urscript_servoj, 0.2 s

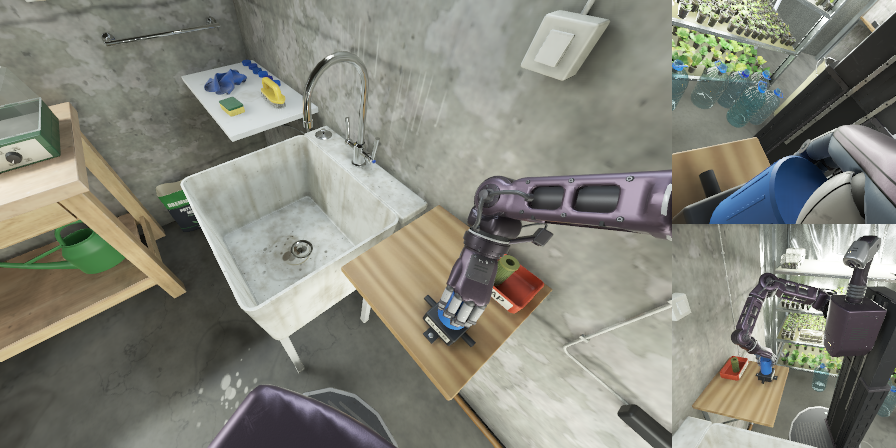R joints 110 7 -137 88 -34 77 37, 395 -39 93, 0 0 -100, -98 -21 0, 48, tips 13 10 104, 18 71 105, 3 70 106, -11 63 102, -23 64 92. Torso joints 712. Base. Camera 114 43 548, 52 37 -77, 58 -82 0
servoj([1.9157, 0.1187, -2.3847, 1.5336, -0.5847, 1.3518, 0.6487])
rq_move(103)
set_thumb([0.013, 0.010, 0.104])
set_index([0.018, 0.071, 0.105])
set_middle([0.003, 0.070, 0.106])
set_ring([-0.011, 0.063, 0.102])
set_little([-0.023, 0.064, 0.092])
set_torso([0.712])
set_base([0.000, 0.000, 0.0000])

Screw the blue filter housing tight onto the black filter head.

servoj([1.8946, 0.3030, -2.3451, 1.6044, -0.4969, 1.1574, 1.0308])
rq_move(151)
set_thumb([0.013, 0.028, 0.101])
set_index([0.017, 0.060, 0.104])
set_middle([0.003, 0.061, 0.104])
set_ring([-0.010, 0.062, 0.102])
